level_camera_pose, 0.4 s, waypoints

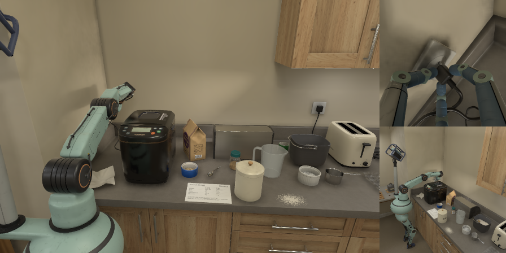R -547 487 1422, -68 72 15, 73 68 1, 24, tips 0 -19 145, 20 9 147, -18 7 146. Base. Camera 699, 0 37 93, 100 1 0
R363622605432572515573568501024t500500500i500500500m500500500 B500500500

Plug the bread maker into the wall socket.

R367622605427566515567574505028t500496502i499502500m498505501 B500500499
